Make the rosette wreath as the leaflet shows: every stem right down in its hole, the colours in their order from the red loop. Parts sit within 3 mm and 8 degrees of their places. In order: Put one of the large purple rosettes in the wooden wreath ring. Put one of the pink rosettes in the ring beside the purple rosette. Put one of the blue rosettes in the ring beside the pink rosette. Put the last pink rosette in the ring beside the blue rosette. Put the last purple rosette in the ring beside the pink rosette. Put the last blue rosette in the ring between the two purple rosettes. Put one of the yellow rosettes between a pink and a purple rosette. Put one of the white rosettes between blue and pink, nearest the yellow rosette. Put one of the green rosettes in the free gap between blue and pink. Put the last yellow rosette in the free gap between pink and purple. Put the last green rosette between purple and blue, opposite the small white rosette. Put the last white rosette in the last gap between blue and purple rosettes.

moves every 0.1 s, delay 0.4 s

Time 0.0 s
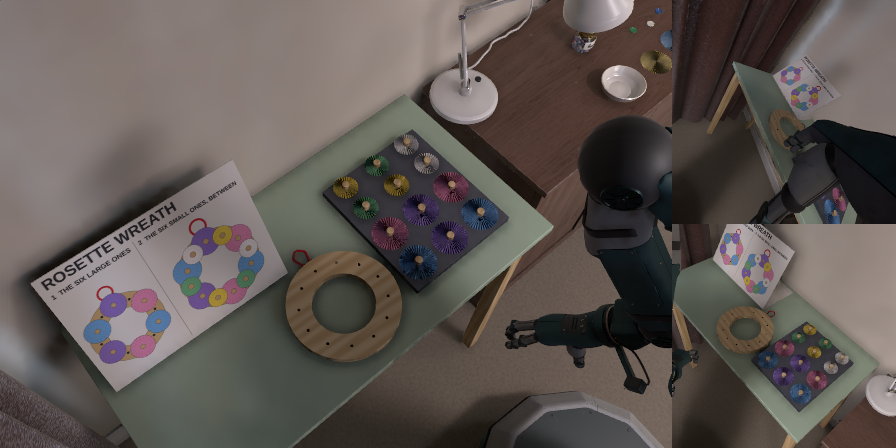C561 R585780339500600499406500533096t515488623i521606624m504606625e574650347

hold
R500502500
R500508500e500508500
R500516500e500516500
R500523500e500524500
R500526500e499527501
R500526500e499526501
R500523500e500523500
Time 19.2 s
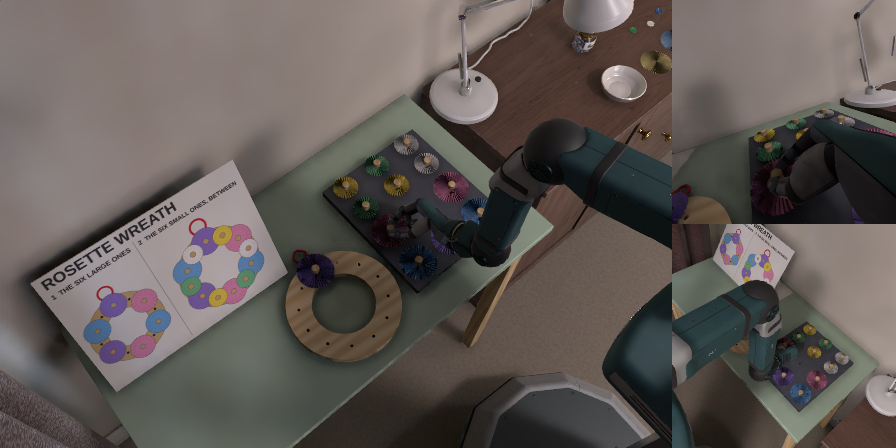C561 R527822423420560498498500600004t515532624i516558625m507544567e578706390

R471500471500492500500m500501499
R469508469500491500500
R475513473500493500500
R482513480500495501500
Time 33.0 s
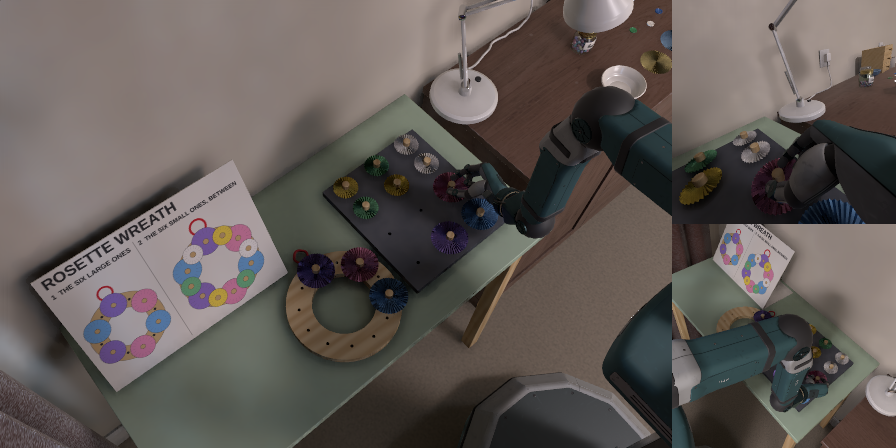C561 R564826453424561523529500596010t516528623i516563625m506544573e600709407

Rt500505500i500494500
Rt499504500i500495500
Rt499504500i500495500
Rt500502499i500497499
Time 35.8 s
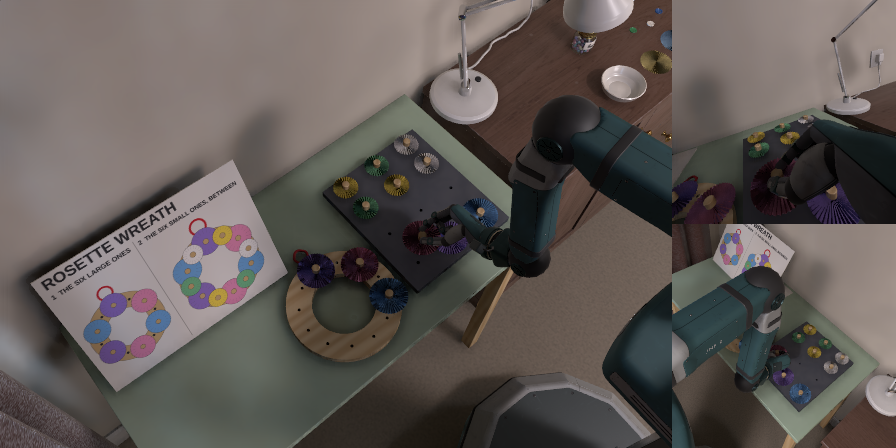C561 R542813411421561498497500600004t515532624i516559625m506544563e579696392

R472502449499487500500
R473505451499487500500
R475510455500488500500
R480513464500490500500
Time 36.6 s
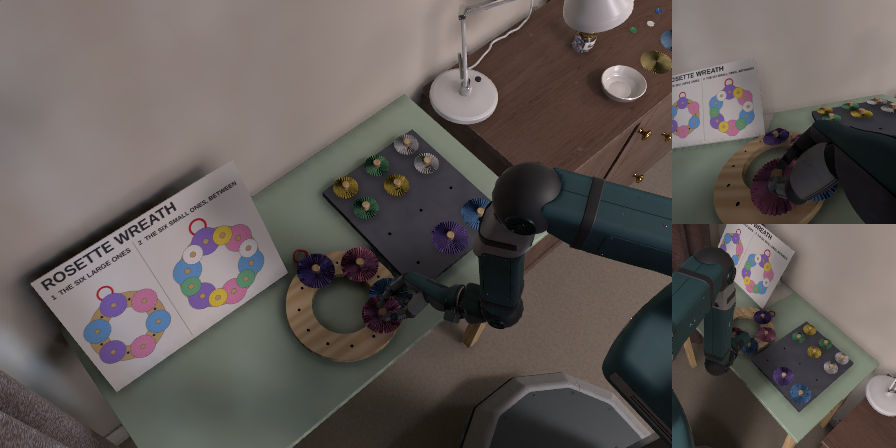C561 R519816370427561470461500592004t515532624i516558625m506544563e562698366

R500501499500500500500
hold
hold
hold
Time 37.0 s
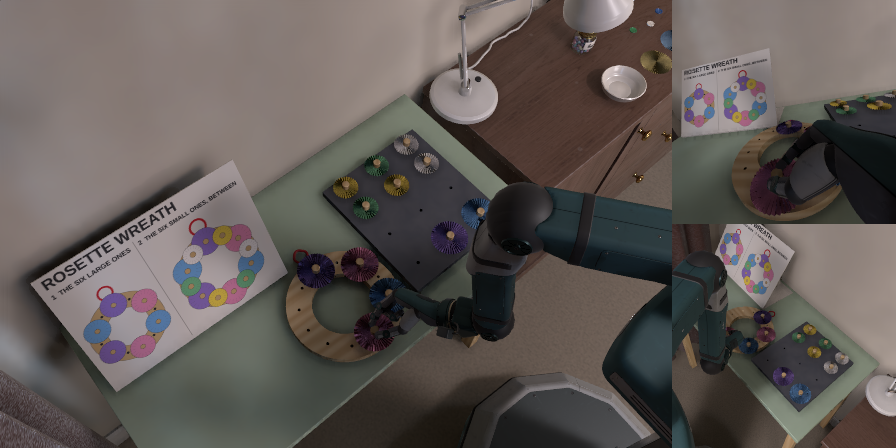C561 R517821365428561466457500590004t516532624i516559625m506545563e561703360

R500502501
R500503501
R500505501
R500505500
R501506500
R501506500
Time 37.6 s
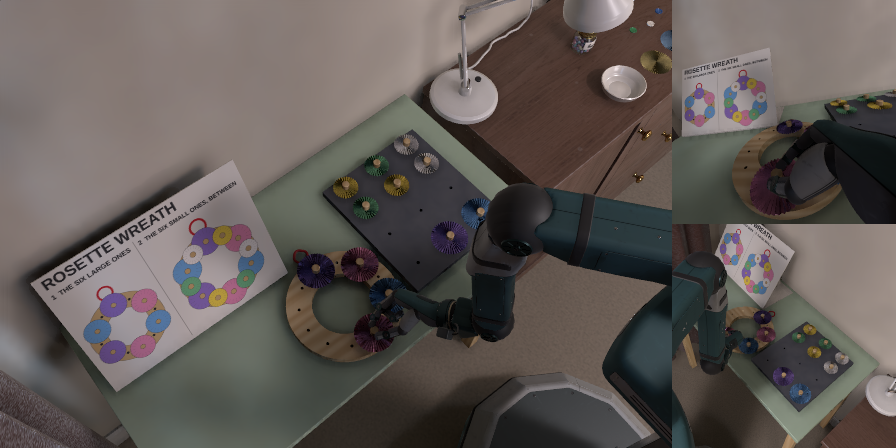C561 R516821365428561466457500590004t516532624i516559625m506545563e561704360

R500506500
R500505500
R500506500
R501506500
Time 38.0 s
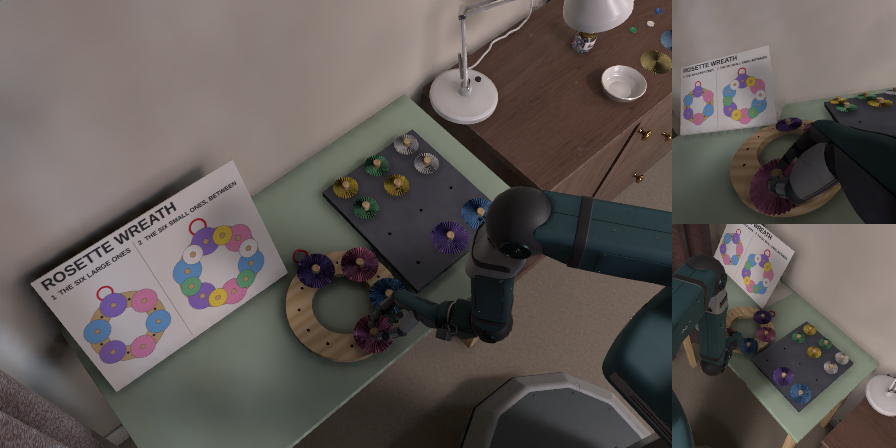C561 R517823365428561466457500590004t516532624i516559625m506545563e561706360

R501504500
R500502501
hold
hold
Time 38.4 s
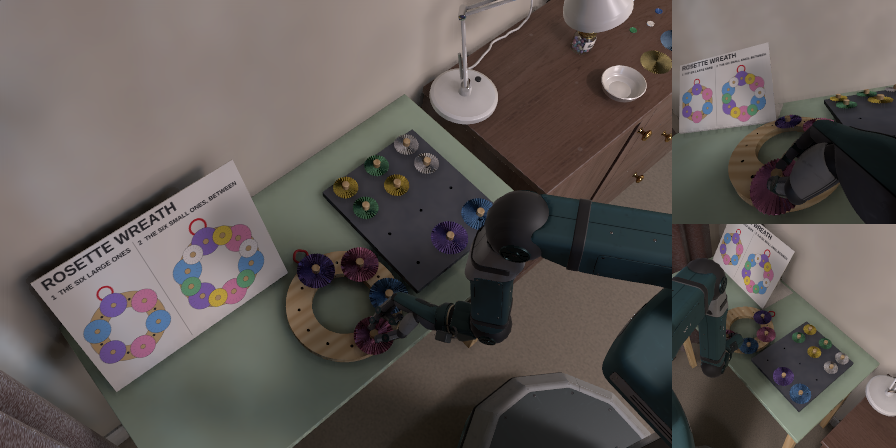C561 R516826365428561466457500590004t516532624i516559625m506545563e561708360

R500500500t501509498i501493498
R500499500t500503499i500497499
R500496500t500499500i500501500
R500492501t500497500i500503500
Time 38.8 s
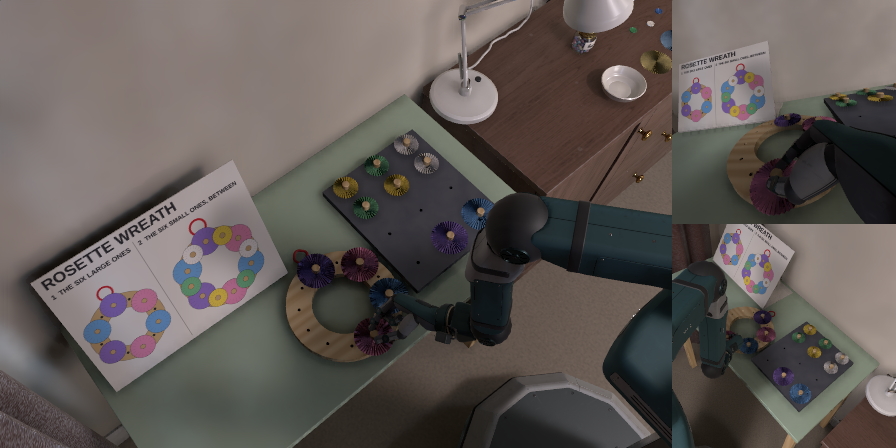C561 R517827365428561466457500590004t516532624i516558625m506545563e561709360

R503486504500501500500t500495500i500505500
R508483508500502500500t500485500i500516500m500498503
R515483516500505500500t499489500i499514500m500499503
R522486524500507500500m500499509
R528491531500509500500m500499507
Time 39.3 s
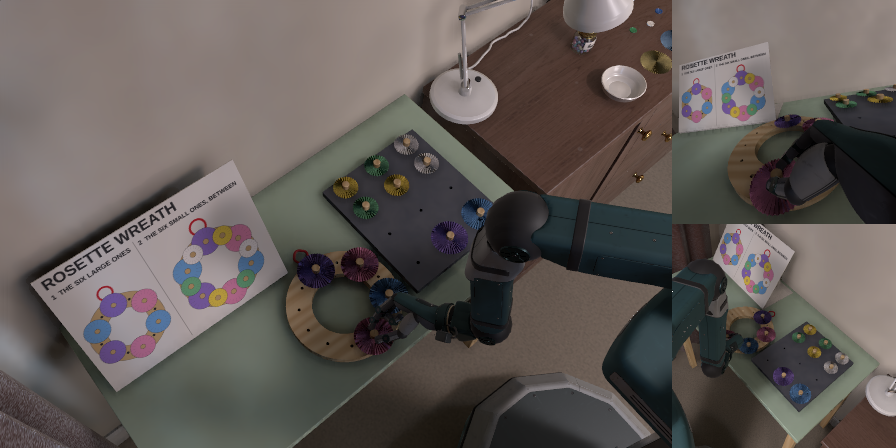C561 R517825365428561466457500590007t516530624i516560625m506545563e561708360

R533496535500511500500m500500506
R535499538500512501500m500500503
R535500538500512501500m500501502
R535500538500513500500
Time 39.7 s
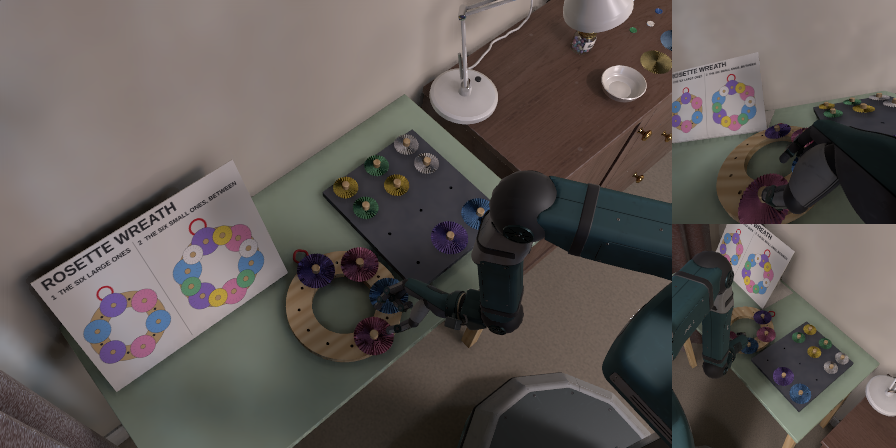C561 R522818372426561471463500593025t516519624i515575625m506544567e562701366

R535500539500513500500
R536500539500513500500
R536501538500513500500
R534502537500513500500
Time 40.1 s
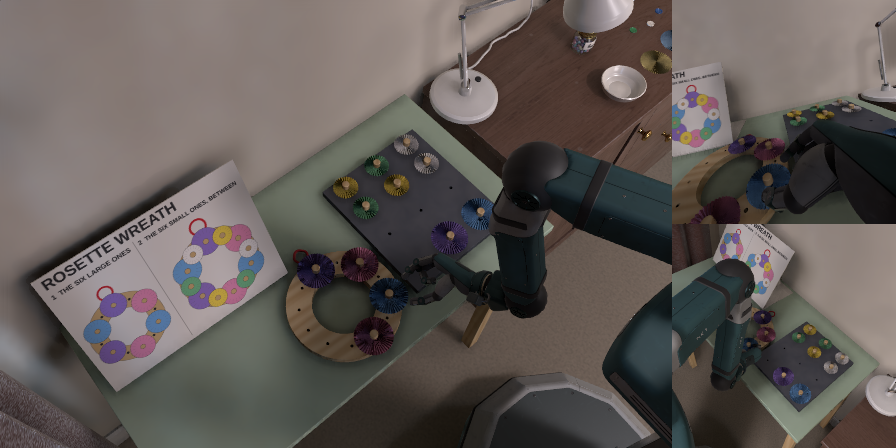C561 R536817387422561483479500598026t515518624i515575625m506543573e569702378

R531504534500512500500
R525506528501509500500
R519508520501507500500
R511507512
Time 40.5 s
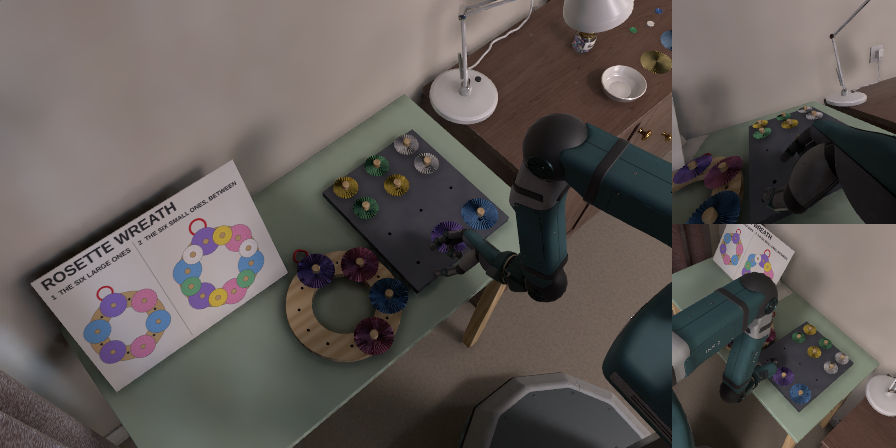C561 R551817403421561498497500600026t515518624i515575625m506544574e578702391

R505505506500502499500
R502503502
hold
R500500500500500500500
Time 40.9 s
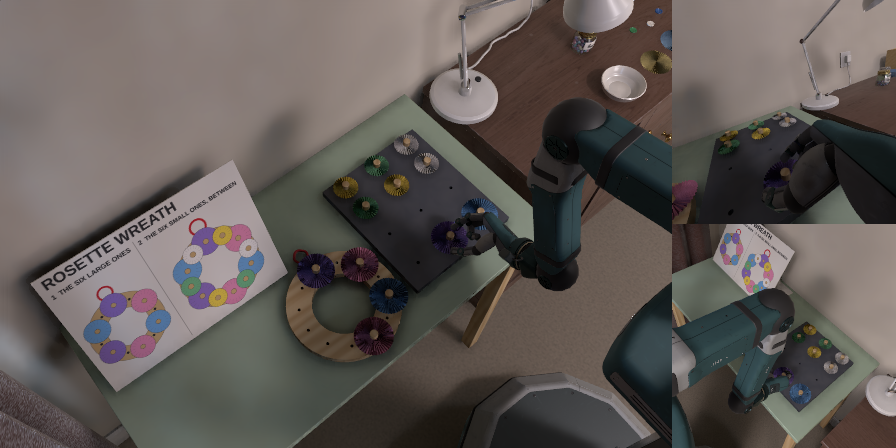C561 R561819415421560509511500599026t515518624i515575625m506544574e587705399

hold
R500500501t500505500i500495500
R499503504
R497505507
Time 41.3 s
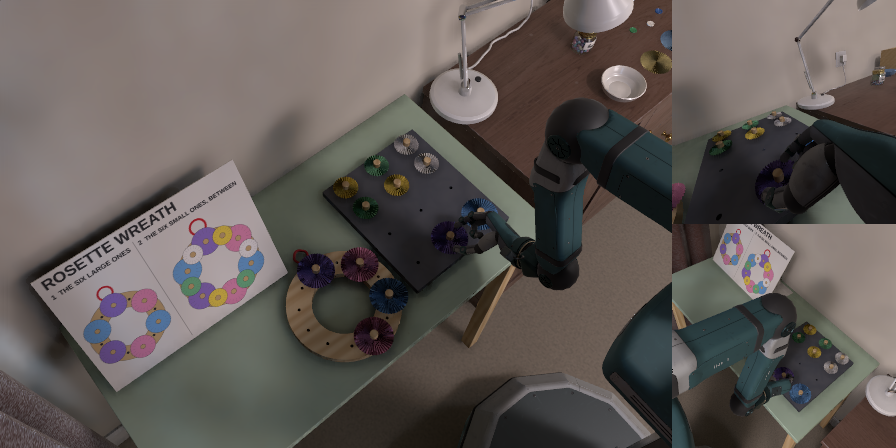C561 R562821416421561510513500599026t515518624i515575625m506544574e588706400

R495508508t500504500i500495500
R495510508500501500500
R497510506t500503500
R499507504i500497500
Rt500506499i501493499m500500498
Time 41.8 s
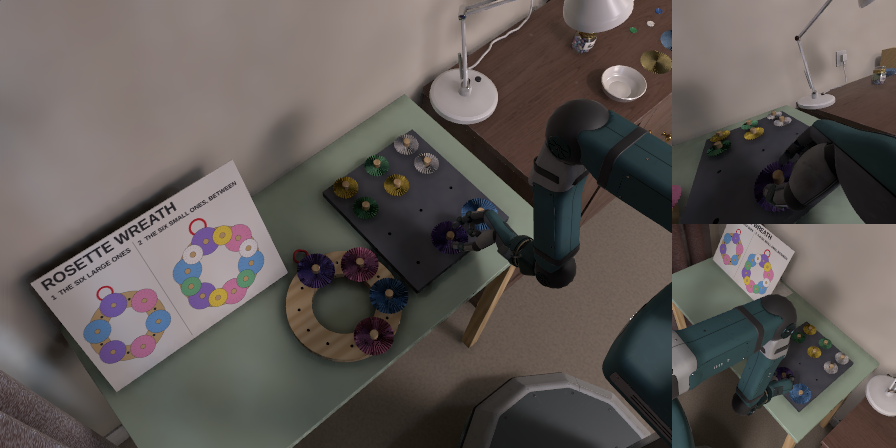C561 R561822418421561511513500599020t515523624i515571625m506544574e588707400

R501501500t500501500i500498500m499500500
R501500500500500500500t500506499i500495499m500500499
Rt499499501i499503501m500500502
R500500500t500503500i500497500m500500501
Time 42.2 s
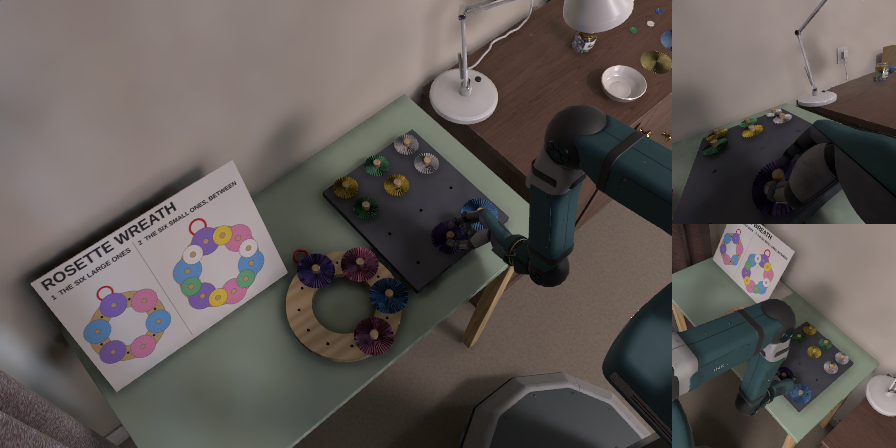C561 R560826421421561511513500599014t516526624i515567625m506544574e589710400

Rt500503501i500497501
Rt500505500i500495500
Rt500504500i501495500
Rt499501500i500497500
Rt500505498i501494498
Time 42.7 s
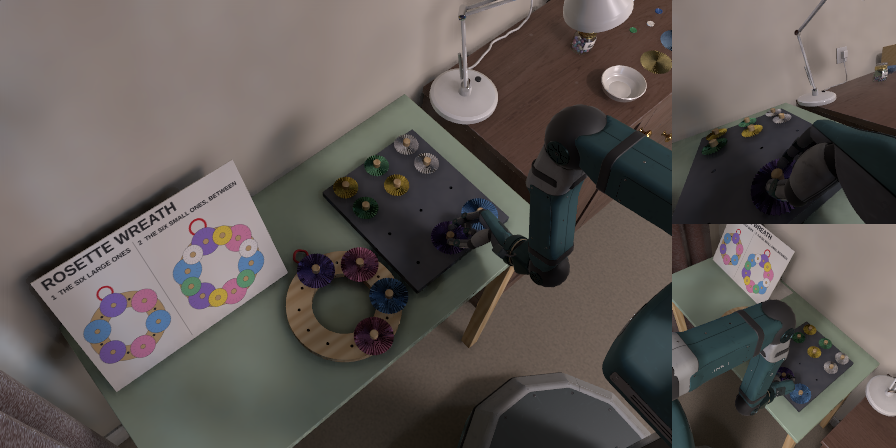C561 R560826421421561511513500599010t515529624i515564625m506544574e589710400

Rt500509497i501490496m500500497
Rt501513496i502488495
Ri502489496m500500497
Rm500500497
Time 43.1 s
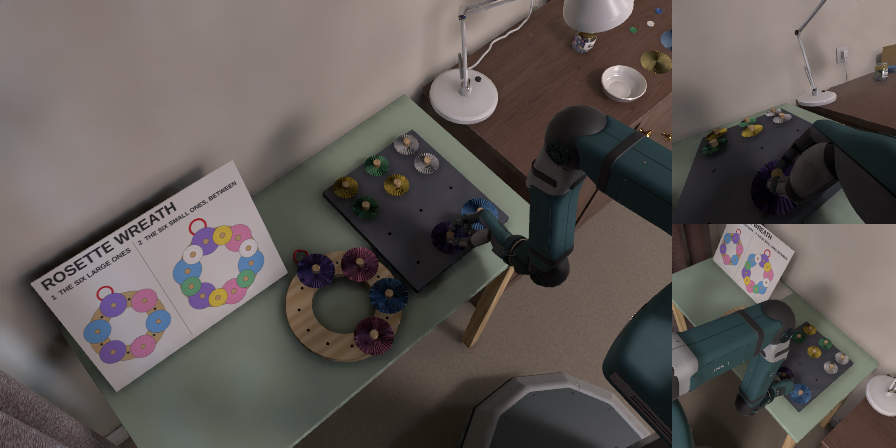C561 R560826420421561511513500599005t515532625i516560626m506544574e589710400

Rm500500497
R500496500m500500497
R500491500
R500485500m500500497
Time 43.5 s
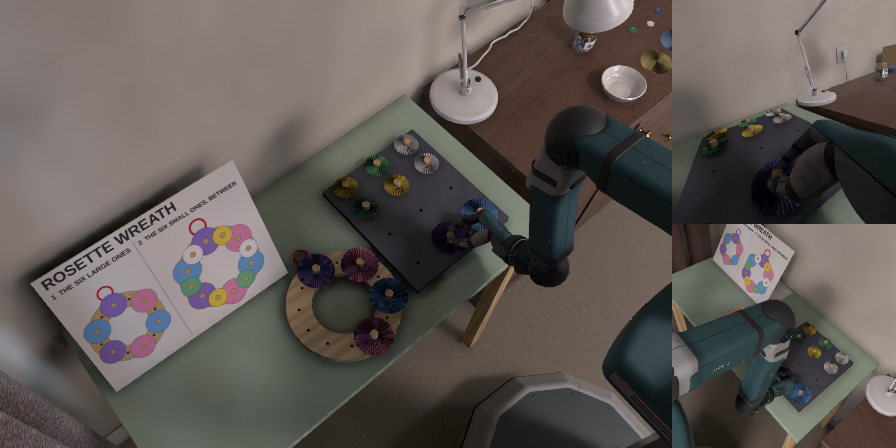C561 R560826420421561511513500599003t515533624i516559625m506544571e589710400

R499480500
R496478496500499500500
R490479492500497500500m500500497
R481483484500494500500
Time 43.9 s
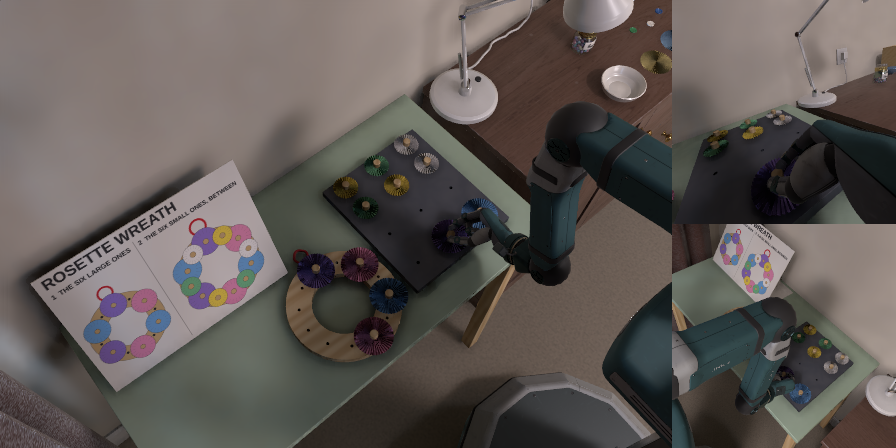C561 R560824420421561511513500599004t515533624i516559625m506544568e589709400

R472488476500491500500
R464494469500488500500t502512497i501490497m500501498
R458498465500487500500
R455500462500486500500
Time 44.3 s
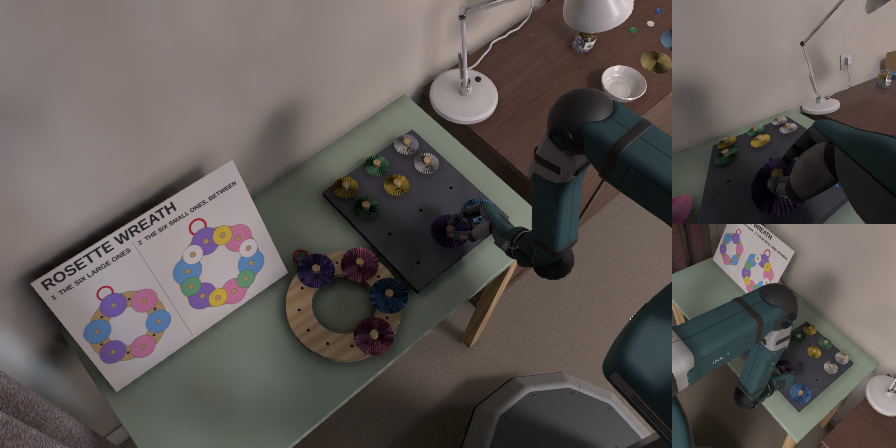C561 R557815418421561508510500599004t515533624i516559625m506544565e587700399

R455500461500486501500
R456500461500487501500
R455500461500487500500
R455499461500487500500
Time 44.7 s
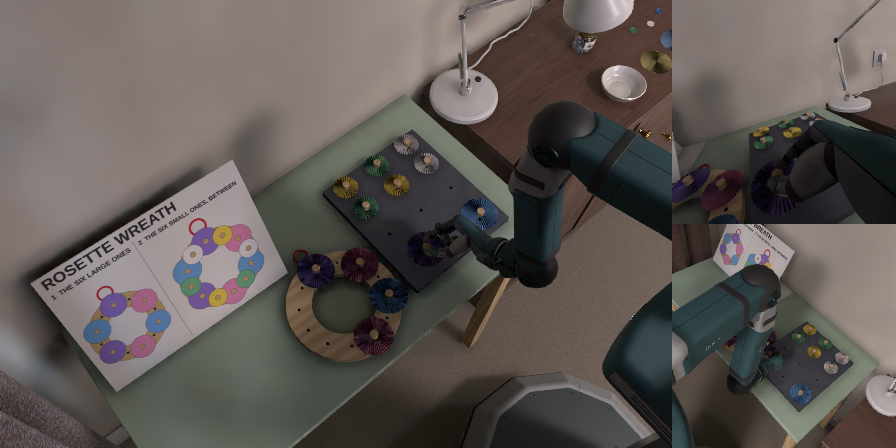C561 R542813405421561495494500600004t516533624i516559625m506545563e577696390

R455499461500488500500
R456500461500489500500
R456501461500489500500
R458505463500490500500
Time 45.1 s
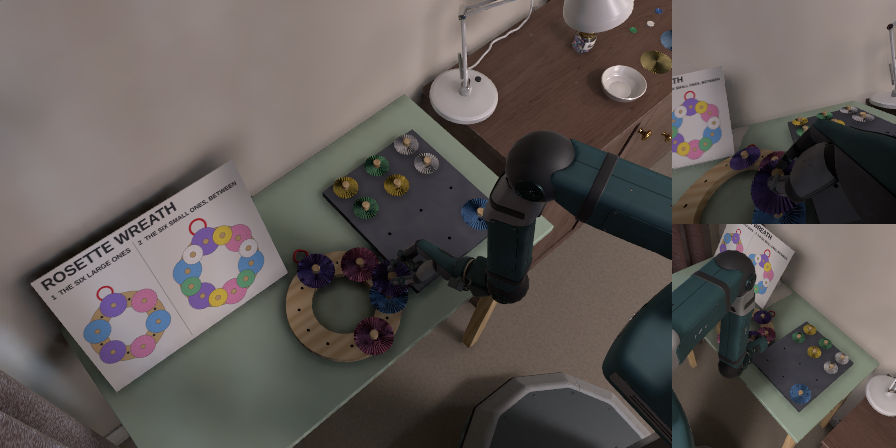C561 R524813389423561480475499597004t516534624i516560625m506545562e568696377

R461510466500491500500
R470513473500493500500
R478513481500495500500
R489511489
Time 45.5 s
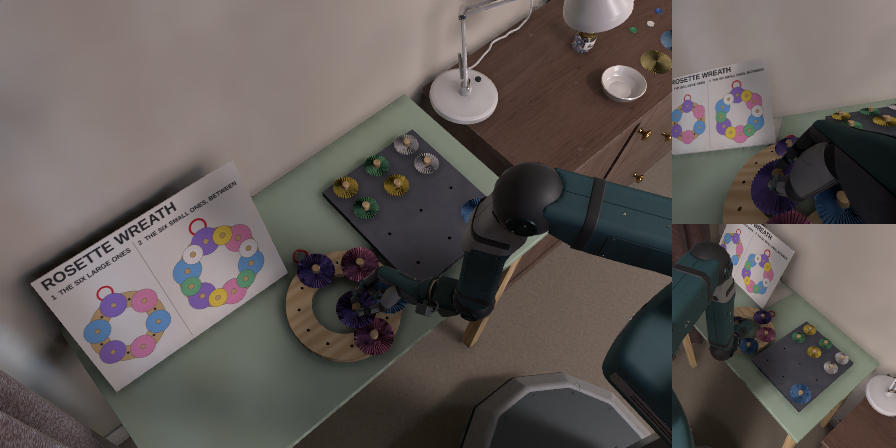C561 R505813372427561468459499591004t516534624i516560625m506545562e562696364

R495508495
hold
R500502500500500500500
hold
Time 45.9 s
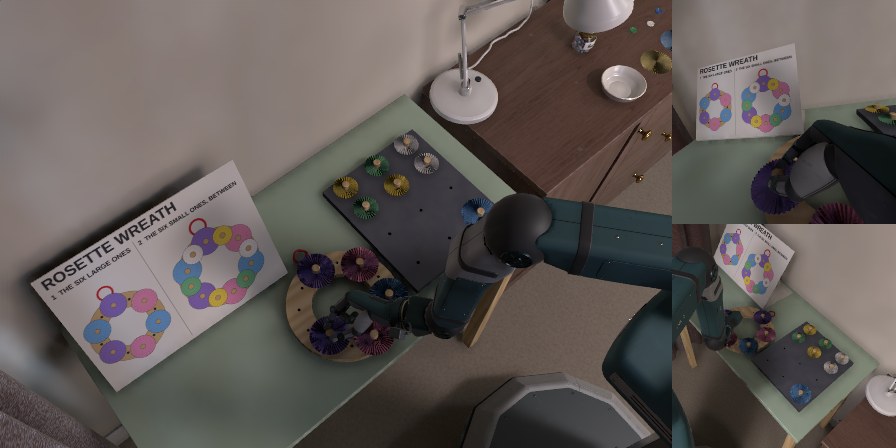C561 R493819362431561461451499587004t516534624i516560625m506545562e559702355

R501500501
hold
R501501500
R501504500
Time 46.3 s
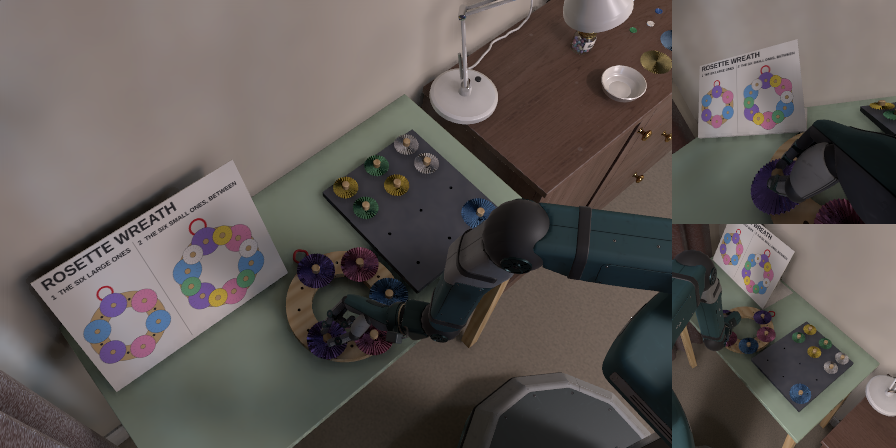C561 R493820361431561461450499587004t516534624i516560625m506545562e559704354

R500505500
R500506500
R501506500
R501506500
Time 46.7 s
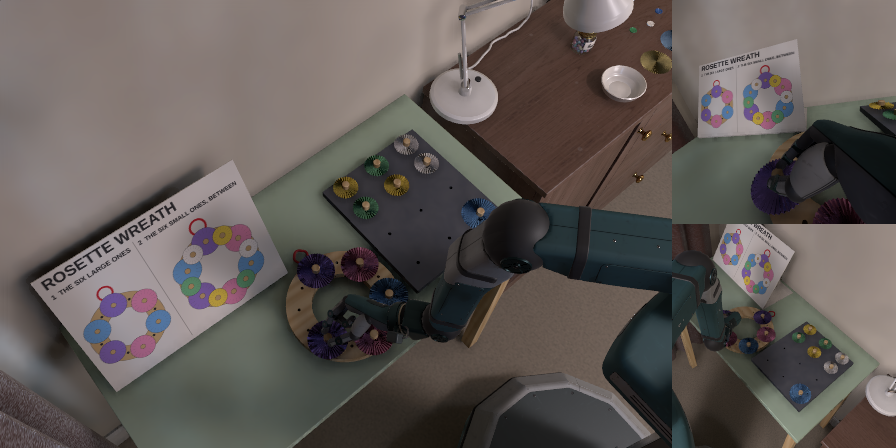C561 R493821361431561461450499587004t516534624i516560625m506545562e559704354

R500505500
R500505500
R500506500
R500506501
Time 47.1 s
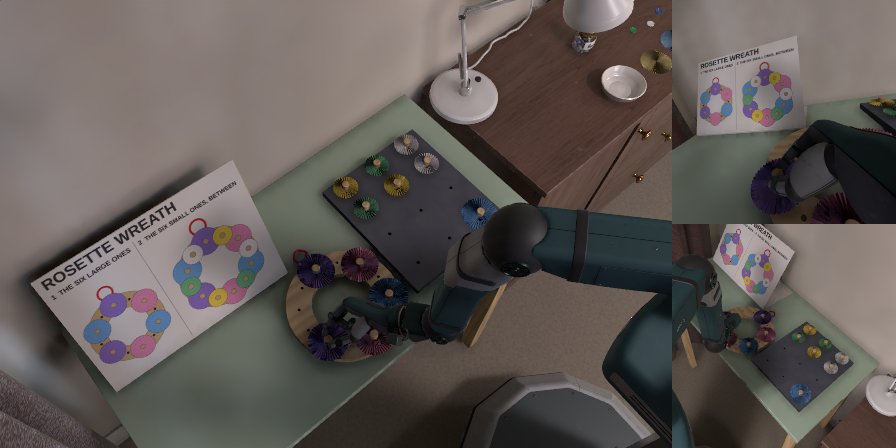C561 R493823361431561461450499587004t516534624i516560625m506545562e559707354

R500504501
R501502500
R501501500
hold
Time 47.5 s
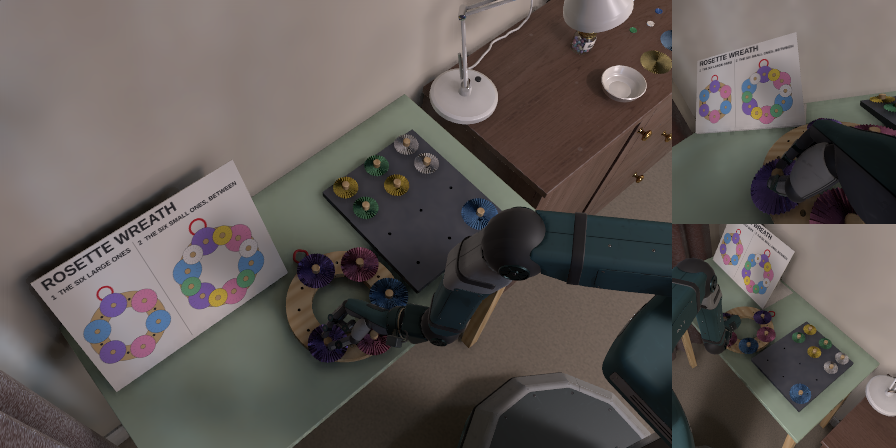C561 R493826361431561461450499587004t516534624i516560625m506545562e560709354

hold
R500500500t500506498i501494498
R500499500t499500500i500500501
R500496500t500498500i500502500
R501492501t500496500i499504500
R504486504500501500500t500490500i499510499m500500502
R510483508500502500500t500485500i500515499m500497504
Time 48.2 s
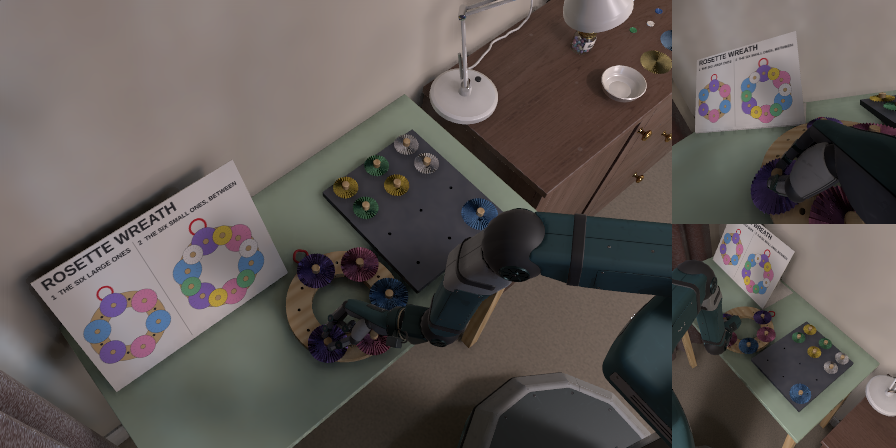C561 R493826361431561461450499587004t516533624i516560625m506545562e560710354

R519483514500504500500t500489500i500512500m500500506
R528485521500506500500i500506500m500498508
R536491528500508500500m500500506
R541497532500509500500m500500505
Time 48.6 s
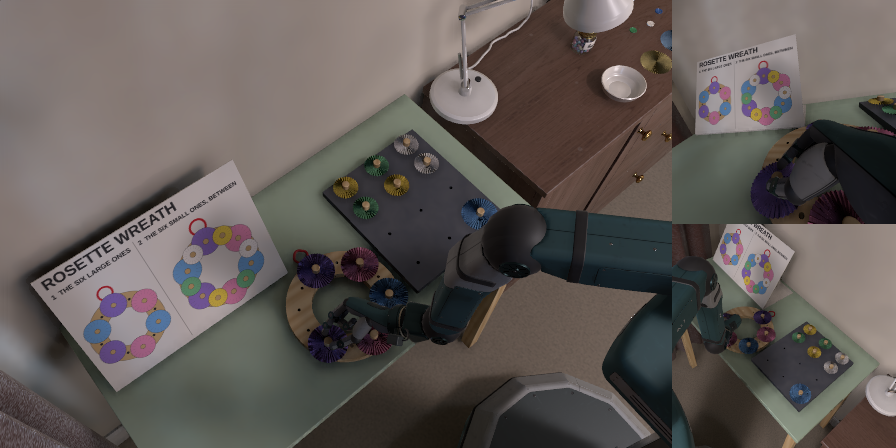C561 R494823362431561461451499587011t516529625i515564626m506545563e559707355

R544499534500510500500m500501503
R545500535500511501500
R545500535500512501500
R545501535500512500500
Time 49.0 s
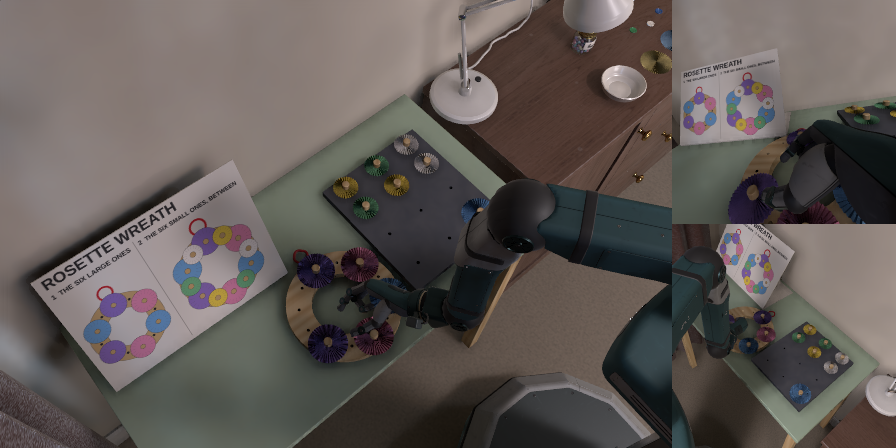C561 R505817370428561467458500591026t516518624i515575625m506543571e561700361

R544501535500512500500
R544500535500513500500
R545500536500513500500
R545500536500514500500
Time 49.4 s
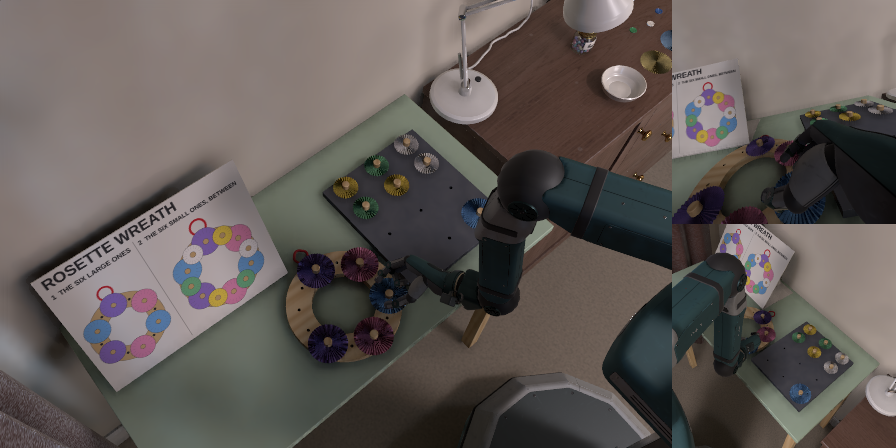C561 R523817385423560479473499596027t516518624i515575625m506544574e566700373

R545501535500514500500
R545500535500514500500
R545500535500514500500
R545500535500515500500
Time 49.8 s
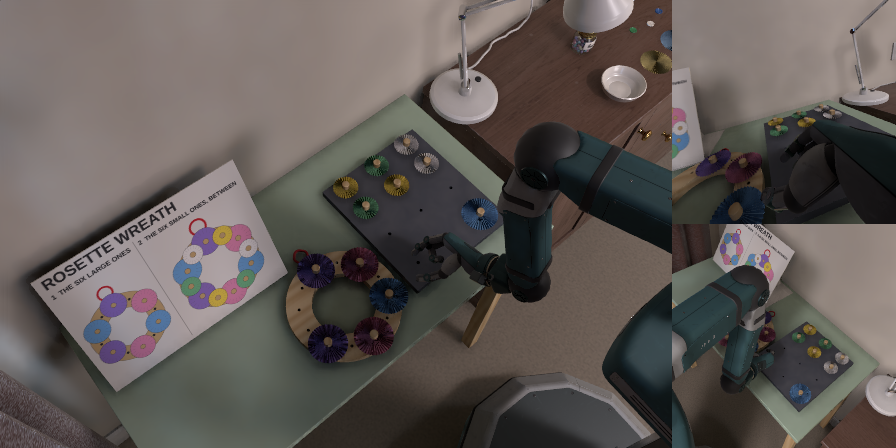C561 R542817400421560493490500600027t516518624i515575625m506544574e574701386

R543502534500514500500
R540504532500513500500
R532506525500510500500
R524508518500507500500
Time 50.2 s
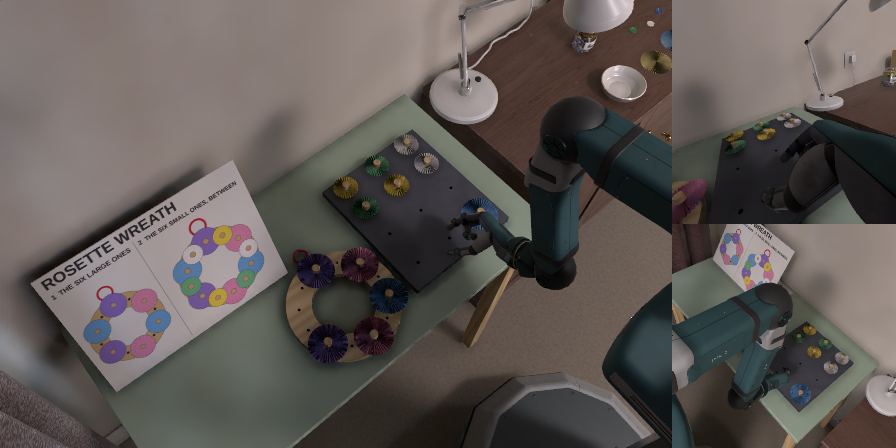C561 R560817415421560509511500599027t516518624i515575625m506544574e586702399

R514508511501504500500
R507506505501502500500
hold
hold
